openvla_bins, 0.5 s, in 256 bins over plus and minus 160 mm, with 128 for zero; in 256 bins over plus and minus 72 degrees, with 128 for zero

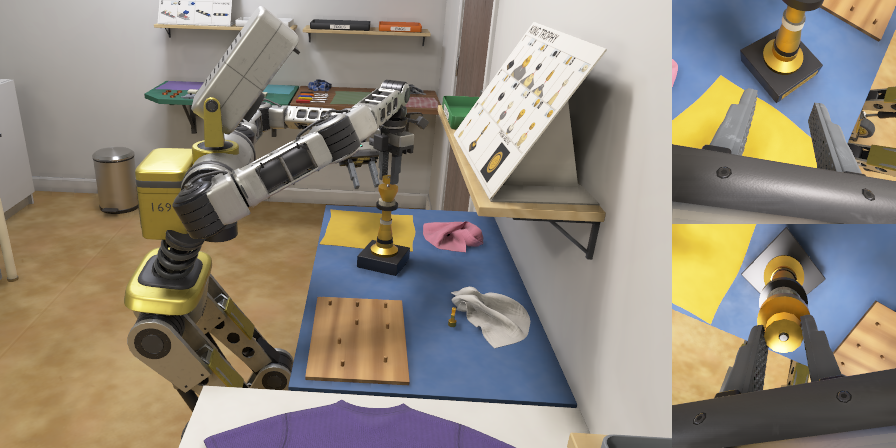R 133 -118 1523, -3 91 40, 61 34 -72, 30. L 84 -113 1684, 22 89 -40, -95 10 -29, 47. Base. Camera 751, 2 -91 -41

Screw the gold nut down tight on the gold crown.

128 130 129 128 128 128 55 128 128 128 128 128 128 109 128 128 128
